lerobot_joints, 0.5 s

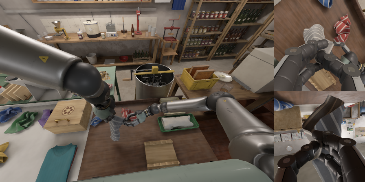R joints 67 36 -117 89 2 42 -40, 428 34 143, -23 94 -25, -97 -24 0, 0, tips 0 -9 146, 23 -3 144, 0 9 149, -23 -1 146. L joints 137 20 -118 140 -60 12 -16, 387 109 346, 22 8 -97, 76 -64 12, 0, tips 0 4 144, 23 6 144, 0 -9 150, -23 4 144. Torso joints 848. Base. Camera 135 -10 775, 68 -7 -73, -11 -99 0
{"right_j1.pos": 67.3, "right_j2.pos": 36.4, "right_j3.pos": -117.0, "right_j4.pos": 89.0, "right_j5.pos": 1.8, "right_j6.pos": 41.7, "right_j7.pos": -40.5, "right_grip.pos": 0, "right_thumb_x.pos": 0.0, "right_thumb_y.pos": -9.1, "right_thumb_z.pos": 146.3, "right_index_x.pos": 23.0, "right_index_y.pos": -2.9, "right_index_z.pos": 143.9, "right_middle_x.pos": 0.0, "right_middle_y.pos": 9.0, "right_middle_z.pos": 148.9, "right_ring_x.pos": -23.0, "right_ring_y.pos": -1.5, "right_ring_z.pos": 145.8, "left_j1.pos": 137.3, "left_j2.pos": 19.7, "left_j3.pos": -118.5, "left_j4.pos": 139.5, "left_j5.pos": -60.3, "left_j6.pos": 11.9, "left_j7.pos": -16.3, "left_grip.pos": 0, "left_thumb_x.pos": 0.0, "left_thumb_y.pos": 4.4, "left_thumb_z.pos": 143.7, "left_index_x.pos": 23.0, "left_index_y.pos": 5.5, "left_index_z.pos": 143.8, "left_middle_x.pos": 0.0, "left_middle_y.pos": -9.1, "left_middle_z.pos": 150.1, "left_ring_x.pos": -23.0, "left_ring_y.pos": 3.7, "left_ring_z.pos": 144.4, "t1.pos": 848.3, "forward.pos": 0.0, "left.pos": 0.0, "turn_left.pos": 0.0}

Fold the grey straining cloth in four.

{"right_j1.pos": 73.0, "right_j2.pos": 42.1, "right_j3.pos": -119.0, "right_j4.pos": 98.8, "right_j5.pos": -2.7, "right_j6.pos": 32.7, "right_j7.pos": -40.2, "right_grip.pos": 0, "right_thumb_x.pos": 0.0, "right_thumb_y.pos": 5.0, "right_thumb_z.pos": 139.7, "right_index_x.pos": 23.0, "right_index_y.pos": -3.3, "right_index_z.pos": 143.7, "right_middle_x.pos": 0.0, "right_middle_y.pos": -3.6, "right_middle_z.pos": 143.9, "right_ring_x.pos": -23.0, "right_ring_y.pos": -5.1, "right_ring_z.pos": 144.1, "left_j1.pos": 135.8, "left_j2.pos": 24.9, "left_j3.pos": -119.8, "left_j4.pos": 138.0, "left_j5.pos": -58.9, "left_j6.pos": 13.3, "left_j7.pos": -15.8, "left_grip.pos": 0, "left_thumb_x.pos": 0.0, "left_thumb_y.pos": -3.0, "left_thumb_z.pos": 140.1, "left_index_x.pos": 23.0, "left_index_y.pos": 4.7, "left_index_z.pos": 144.1, "left_middle_x.pos": 0.0, "left_middle_y.pos": 5.0, "left_middle_z.pos": 144.2, "left_ring_x.pos": -23.0, "left_ring_y.pos": 4.0, "left_ring_z.pos": 144.2, "t1.pos": 848.3, "forward.pos": 0.2, "left.pos": -0.1, "turn_left.pos": 0.0}
